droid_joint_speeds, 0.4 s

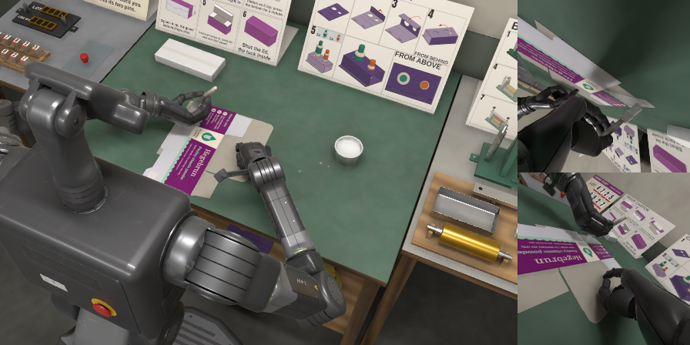R joints 24 26 -44 104 27 -53 15, 466 -45 794, 13 17 -98, 81 54 20, 0, tips 32 78 95, 29 110 121, 5 40 64, -10 38 59, -22 37 54. L joints 45 47 -67 92 96 -13 -163, 578 141 874, 94 -34 0, 26 72 64, 8, tips 15 -34 125, 21 -58 125, 4 -57 125, -12 -53 122, -28 -54 109. Torso joints 312. Base. Camera -319 -427 1976, 54 24 -81, 42 -91 1

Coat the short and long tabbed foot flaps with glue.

[0.00, 0.00, 0.00, 0.00, 0.00, 0.00, 0.00, 1.00, 0.000, 0.000, 0.000, 0.000, 0.000, 0.003, 0.000, 0.000, 0.000, 0.000, 0.000, 0.000, 0.000, 0.000, 0.000, -0.01, 0.00, 0.00, 0.00, 0.00, 0.00, -0.01, 1.00, 0.000, 0.000, 0.000, 0.000, 0.000, 0.000, 0.000, 0.000, 0.000, 0.000, 0.000, 0.000, 0.000, 0.000, 0.000, 0.000, 0.000, 0.000, 0.000]
